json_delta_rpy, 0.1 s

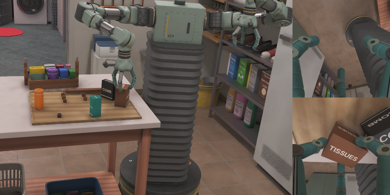R 448 -306 985, 0 0 -100, -97 24 0, 62, tips 0 -38 147, 34 19 147, -35 19 148. L 368 287 1214, 0 0 -100, 34 -94 0, 92, tips 0 53 146, 47 -27 147, -46 -27 147. Base. Camera 2235 -373 1648, -92 10 -37, 7 99 8

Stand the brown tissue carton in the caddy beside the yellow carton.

{"right": {"position": {"x": 0.1, "y": -0.1, "z": 13.9}, "grip": 0.33}, "left": {"position": {"x": 0.4, "y": -0.1, "z": -0.1}}}
